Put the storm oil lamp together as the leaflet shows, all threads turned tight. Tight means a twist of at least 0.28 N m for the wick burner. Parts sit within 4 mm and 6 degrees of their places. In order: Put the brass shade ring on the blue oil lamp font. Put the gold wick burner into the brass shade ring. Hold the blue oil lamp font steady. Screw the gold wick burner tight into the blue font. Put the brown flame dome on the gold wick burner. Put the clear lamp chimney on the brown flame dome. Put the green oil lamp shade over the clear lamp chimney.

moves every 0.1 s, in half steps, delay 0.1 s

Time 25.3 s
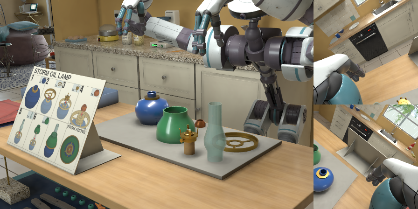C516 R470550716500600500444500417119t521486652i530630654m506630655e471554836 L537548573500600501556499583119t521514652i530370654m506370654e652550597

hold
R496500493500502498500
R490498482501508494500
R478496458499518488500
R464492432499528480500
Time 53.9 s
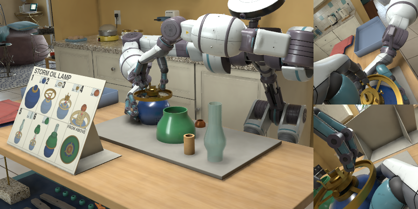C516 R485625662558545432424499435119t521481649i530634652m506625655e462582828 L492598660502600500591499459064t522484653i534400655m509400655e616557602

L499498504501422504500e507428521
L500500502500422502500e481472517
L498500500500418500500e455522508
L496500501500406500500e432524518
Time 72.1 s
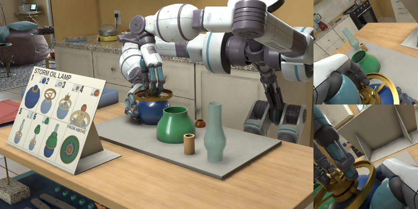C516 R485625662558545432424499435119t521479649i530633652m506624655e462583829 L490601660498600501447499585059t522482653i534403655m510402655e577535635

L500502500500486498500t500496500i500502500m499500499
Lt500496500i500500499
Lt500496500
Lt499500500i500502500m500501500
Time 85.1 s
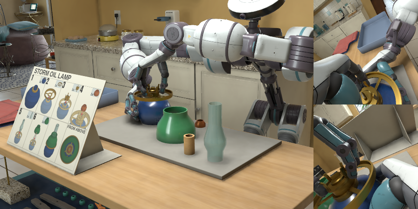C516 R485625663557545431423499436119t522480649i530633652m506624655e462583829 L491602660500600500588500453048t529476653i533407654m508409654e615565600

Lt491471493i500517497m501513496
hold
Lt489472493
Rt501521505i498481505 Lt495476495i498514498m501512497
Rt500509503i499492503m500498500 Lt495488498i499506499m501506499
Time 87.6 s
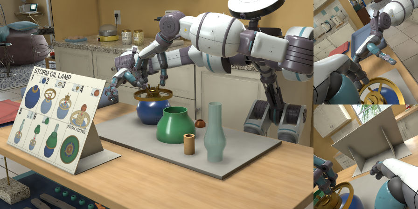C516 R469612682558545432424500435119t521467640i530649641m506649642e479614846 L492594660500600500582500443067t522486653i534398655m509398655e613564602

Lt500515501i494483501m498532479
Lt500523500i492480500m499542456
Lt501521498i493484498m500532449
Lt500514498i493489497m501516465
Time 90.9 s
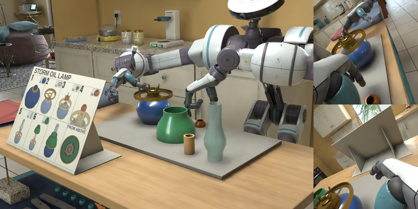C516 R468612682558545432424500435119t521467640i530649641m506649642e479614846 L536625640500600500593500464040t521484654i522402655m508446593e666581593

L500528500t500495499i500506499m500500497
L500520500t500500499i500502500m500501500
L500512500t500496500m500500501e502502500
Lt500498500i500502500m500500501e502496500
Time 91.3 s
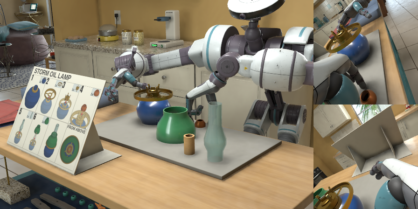C516 R468612682558545432424500435119t521467640i530649641m506649642e479615846 L536630640501600500593499464032t521479653i522407655m509446592e666583592

Lt501494499i501507499m500499497
Lt500499500i499500500m500499500
Li500501500m500500501
Lt500498501i500502501
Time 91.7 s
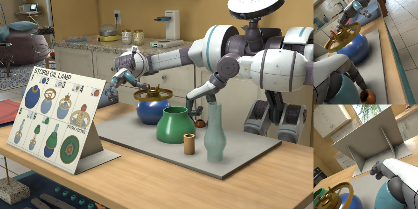C516 R468612682558545432424500435119t521467640i530649641m506649642e479614846 L535630640500600500593500464028t521476653i522410654m509445592e666583592

Lt500493500i500504500
Lt500495500
Lt500495500i501506500
Lt500496500
Li501505500
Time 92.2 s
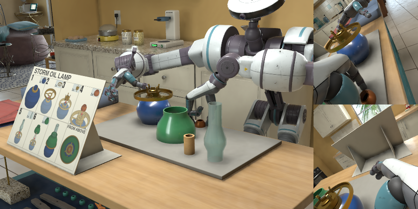C516 R468612682558545432424500435119t521467640i530649641m506649642e479614846 L535630640500600500593500464023t522472653i522412655m509446593e666583592

Lt500498499i500504499
Lt500495498i501507498m500500498
Lt500491498i501511498m500501496
Li501510498
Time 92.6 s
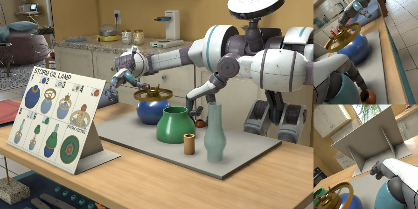C516 R468612682558545432424500435119t521467640i530649641m506649642e479615846 L535630640500600500593500464020t521470653i522413655m509446592e666583592

Lt501492499m500500496
Lt501492499m500500496
Lm500500496
Lm500500496
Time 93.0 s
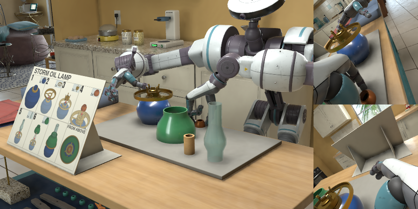C516 R468612682558545432424500435119t521467640i530649641m506649642e479615846 L535630640500600500593500464019t521469653i522413655m509446586e666583592

L500500500
L500486500500500500500m500500496
L496468501500498500500
L487436505500494500500
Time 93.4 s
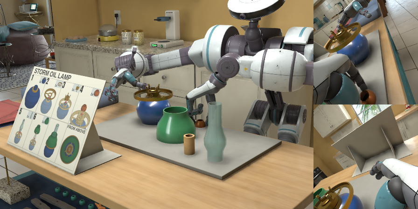C516 R468612682558545432424500435119t521467640i530649641m506649642e479615846 L535629640500600500593500464019t521470653i522414655m509446583e666582592

L476410512500492500500t502491498m500499498e471446500
L459392520500490500500e451430503
L443384528500488500500e430426506
L424394536500488500500m500499499e410432508
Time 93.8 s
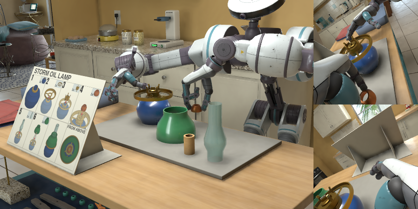C516 R469612682558545432424500435119t521467640i530649641m506649642e479613846 L529609643500600500595500470020t522470653i522414655m509445580e656569593

L409410543500488500500e399434515
L398432548500488500500e388438522
L393448551500490500500e384446529
L399472550500490502500e394466529
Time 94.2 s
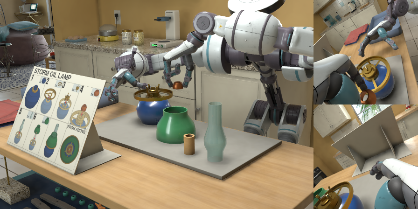C516 R468612682558545432424500435119t521467640i530649641m506649642e479614846 L513593650501600500597499478020t522470653i522414655m509444579e639558596

L413492543498490502500e410480527
L437502529e437488521
L463508517500496502500e466494512
L483506506e487498505
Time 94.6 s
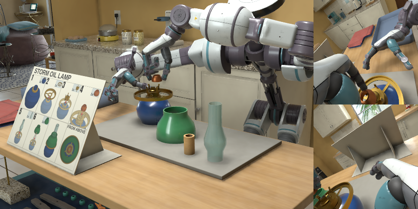C516 R468612682558545432424500435119t521467640i530649641m506649642e479614846 L493590660502600500599498484020t522470653i522414655m509444579e618552602

Le496502501
hold
hold
L500508500
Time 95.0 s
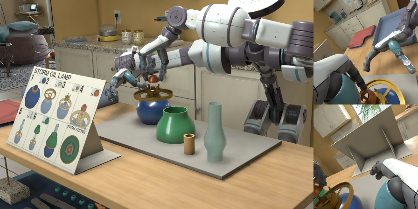C516 R468612682558545432424500435119t521467640i530649641m506649642e479614846 L492590660501600500599499485020t522470653i522414655m509444579e617552603

L498516500
L496526501
L496532501
L498534500
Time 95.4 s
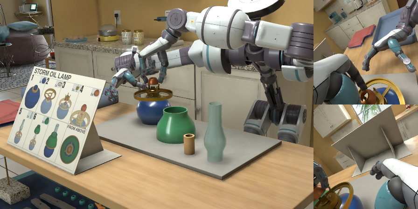C516 R468612682558545432424500435119t521467640i530649641m506649642e479614846 L492594660501600500599499485020t522470653i522414655m509444579e617555602

L498530500
L500520500
L500512500
hold
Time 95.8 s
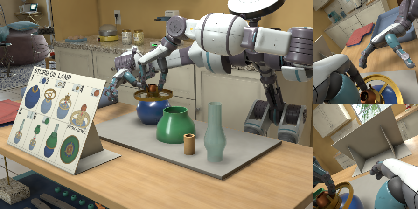C516 R468612682558545432424500435119t521467640i530649641m506649642e479614846 L491600660501600500599499485020t522470653i522414655m509444579e617558601

hold
Lt501494499i501507499
L500502500500502500500t500498500i500502500
L500502500500504500500t500501500i500499500e504498499
L500500498
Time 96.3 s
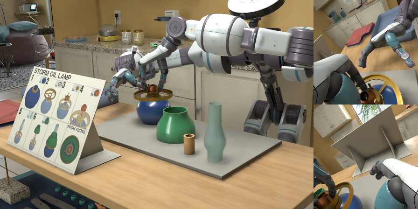C516 R468612682558545432424500435119t521467640i530649641m506649642e479614846 L491600660501600500599499484021t522470653i522413655m509444579e617558601

L500492498t500501500i500499500
L500482500t500501500
L500470500t500503500i499497500
L500462500
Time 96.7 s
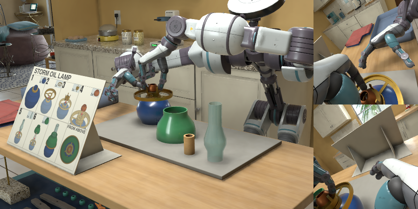C516 R468612682558545432424500435119t521467640i530649641m506649642e479615846 L491598660501600500599499483023t522472653i522412655m509444579e617557602

L500464500t500503500i500498500m500501505
L500476502m500500507
L500488500m500500507
Lm500500508
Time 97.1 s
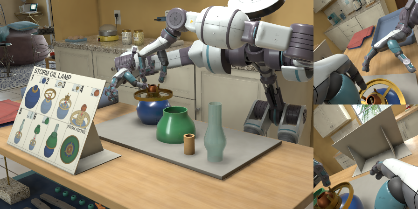C516 R468612682558545432424500435119t521467640i530649641m506649642e479615846 L492591660501600500599499483027t522474653i522409655m509445583e617554602

Lm500500507
Lm500501506
hold
Lt500505501i500494501m500500506
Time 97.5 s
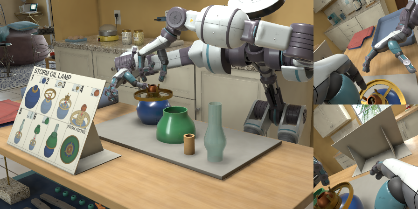C516 R468612682558545432424500435119t521467640i530649641m506649642e479615846 L492591660501600500599499483027t522475653i522409655m509446592e617554602

Lt500516502i502485502m499497524
Lt500526501i505474501m497472550
Lt500533498i508469498m499434554
Li508477497m500436536
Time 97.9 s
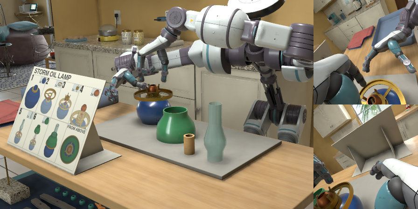C516 R468612682558545432424500435119t521467640i530649641m506649642e479615846 L492591660501600500599499483050t521489655i524394657m508442619e617554602

Lt500514497i507487497m503451511
Li504496499m502478501
hold
Lm501496500
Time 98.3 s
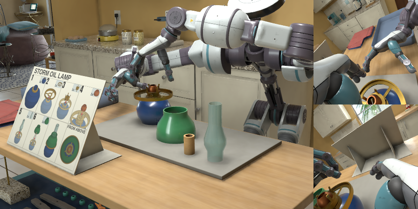C516 R468612682558545432424500435119t521467640i530649641m506649642e479615846 L491591660501600500599499483119t521513652i533372654m508374655e617554602

hold
L502500498t500493502i500503501m500502500
L507498486t500489502i500506501m500506500e514494497
L515492468t500487501i500509501m500509500
L529486440t500488500i500510500m500511500
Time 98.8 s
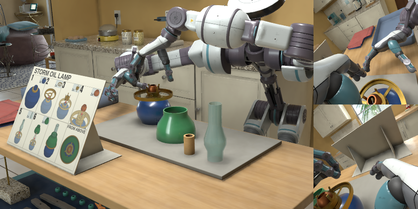C516 R468612682558545432424500435119t521467640i530649641m506649642e479614846 L492591659501600500599499483115t521508653i533374655m509372655e618554602

L544482414500500500500t500491500i500510500m500511500
L554478395t500491500i500510500m500511500e575512479
L557476384i500510500m500511500e580508482
L559476382i500510500m500511500
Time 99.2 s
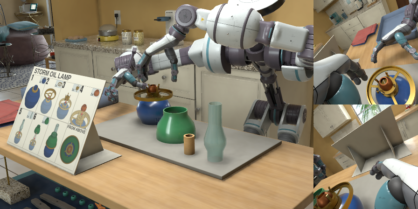C516 R468612682558545432424500435119t521467640i530649641m506649642e479615846 L501586640500600500598500483085t522493654i533388655m509387655e634556597

L561476381t500497500i500508500m500505500
L561478381t500497500i500503500m500505500e563516490
L562480379i500503500m500503500e558512493
L560480379t500497500e554508496
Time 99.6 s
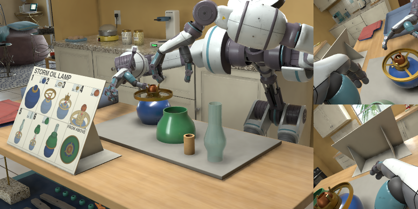C516 R468612682558545432424500435119t521467640i530649641m506649642e479615846 L512582618500600500598500482073t522490654i533397655m509395655e645560595

L562484377t499500500i500500499e549510497
L560484377t500496500i500502500m500503500e541506499
L560490379t500499500i501500500m500501500
L561494381i500501500m500501500
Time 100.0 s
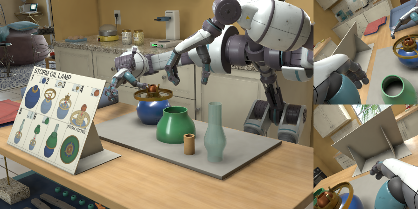C516 R468612682558545432424500435119t521467640i530649641m506649642e479614846 L525578592500600501598501482069t521488654i533398654m509398655e655562594

L558502386t500499500m500499500e522510499
L550514398e518506500
L541518419i500499500
L527522447
